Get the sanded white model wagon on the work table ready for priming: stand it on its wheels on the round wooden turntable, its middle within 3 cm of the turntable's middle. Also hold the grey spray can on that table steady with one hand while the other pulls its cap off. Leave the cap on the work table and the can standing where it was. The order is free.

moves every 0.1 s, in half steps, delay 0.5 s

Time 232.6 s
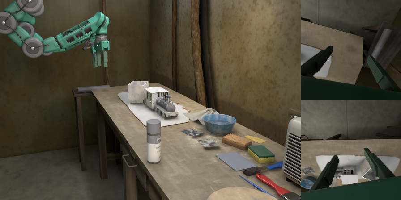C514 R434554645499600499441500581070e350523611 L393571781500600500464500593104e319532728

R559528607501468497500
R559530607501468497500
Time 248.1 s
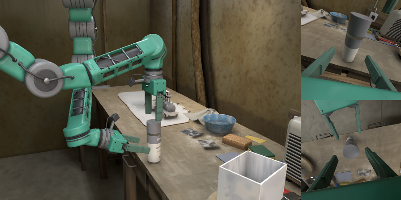C514 R505580493500600499458501591080e426532443 L497605489585534539542500409088e430539547

L516508508
hold
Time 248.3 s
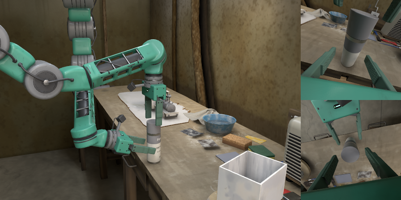C514 R504585493499600500458500591080e426533443 L503607492586534539542500409085e429539547

L500500500
R501500498500500500460 L500498500500500500460
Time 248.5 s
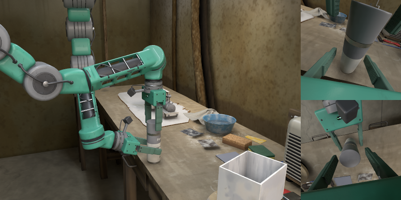C514 R504590493499600500459500591080e426534442 L509610495586534539541500409077e428540547

R501500498500500500460 L500500500500500500460
R500500500500500500460 L500500500500500500460
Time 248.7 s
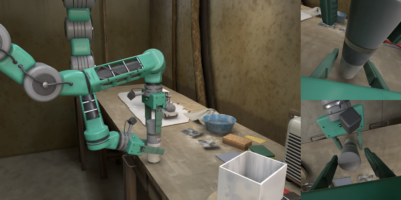C514 R504592494500600500459500591075e425534442 L512611497586534539541500409068e428540547

R500500500500500500460
R500500500500500500460 L500500500500500500460
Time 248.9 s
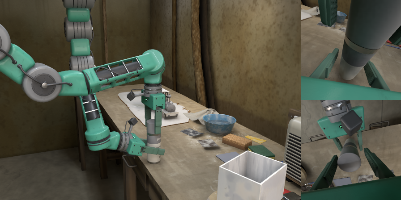C514 R504592494500600500459500591075e425535442 L512612497586534538541500409068e428540547

R500500500500500500490 L500500500500500500460
R500500500500500500490 L500500500500500500490
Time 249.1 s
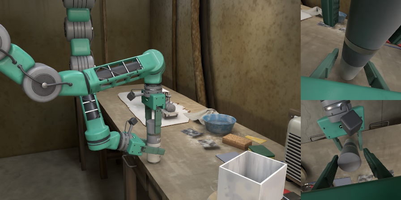C514 R504592494500600500459500591066e425535442 L512611497586534538541500409068e428540547

R500500500500500500490 L500500500500500500490
L500500500500500500490
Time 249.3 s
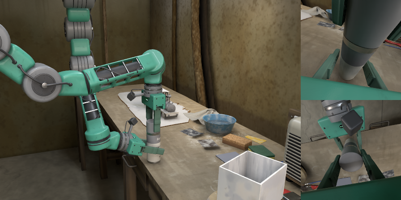C514 R504592493500600500459500591053e425535442 L512611497586534538541500409058e428540547

hold
hold
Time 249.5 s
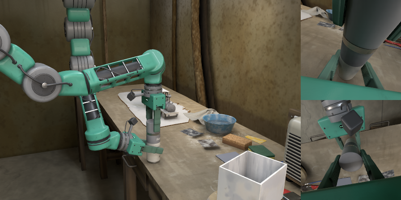C514 R504592493500600500459500591053e425535442 L512611497586534538541500409052e428540547

hold
hold
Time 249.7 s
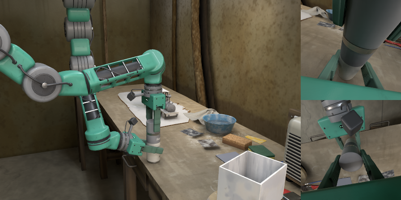C514 R504592493500600500459500591052e425535442 L512611497586534538541500409051e428540547

hold
hold
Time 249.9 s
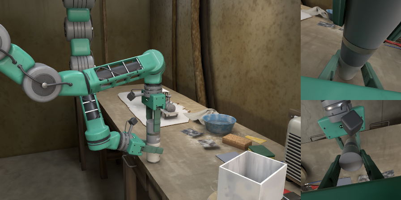C514 R504592493500600500459500591052e425535442 L512611497586534538541500409051e428540547

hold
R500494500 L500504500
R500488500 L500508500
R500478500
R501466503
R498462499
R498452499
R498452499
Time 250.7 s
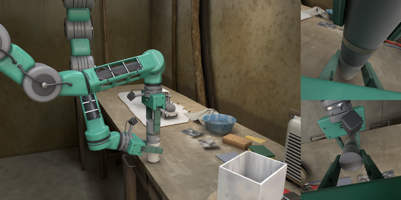C514 R504592493500600500459500591052e425535442 L512611497586534538541500409051e428540547

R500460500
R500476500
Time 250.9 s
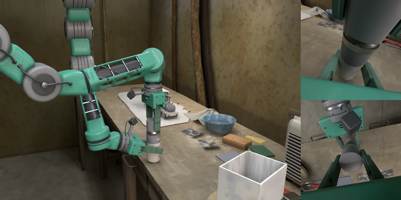C514 R505590494500600500459500591052e425534442 L512611497586534538541500409051e428540547

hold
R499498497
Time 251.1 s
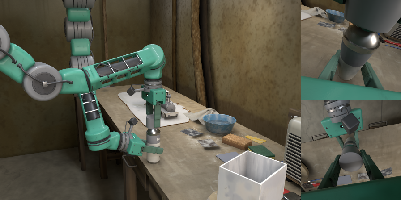C514 R504587494500600500459500591053e425534442 L512611497586534538541500409051e428540547

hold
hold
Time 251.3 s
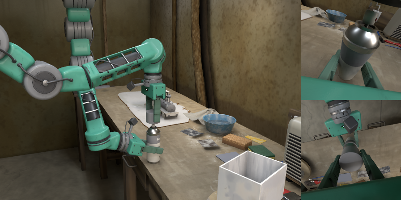C514 R504582494500600500459500591053e426533442 L512611497586534538541500409051e428540547

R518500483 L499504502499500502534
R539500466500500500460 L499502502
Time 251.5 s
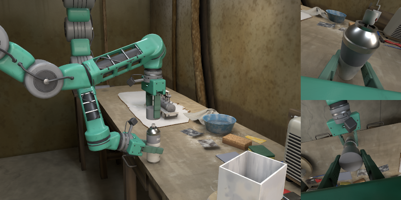C514 R504579494500600500459500591054e426532443 L512611497586534538541500409051e428540547

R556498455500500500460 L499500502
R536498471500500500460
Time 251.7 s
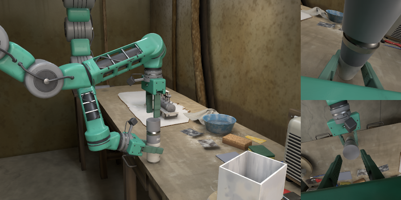C514 R504579494500600500459500591053e426532443 L512611497586534538541500409051e428540547

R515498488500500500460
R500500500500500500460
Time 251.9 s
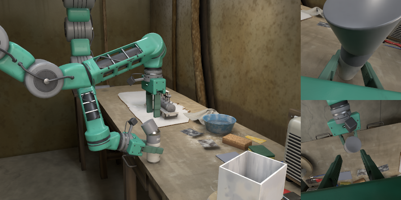C514 R504578494500600500459500591050e426532443 L512611497586534538541500409051e428540547

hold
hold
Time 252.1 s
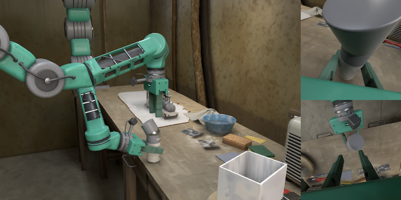C514 R508578491500600500459500591043e428532443 L512611497586534538541500409051e428540547

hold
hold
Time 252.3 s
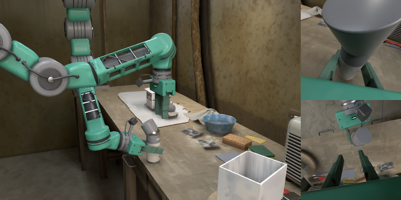C514 R513578487500600500459500591041e431531442 L512611497586534538541500409054e428540547

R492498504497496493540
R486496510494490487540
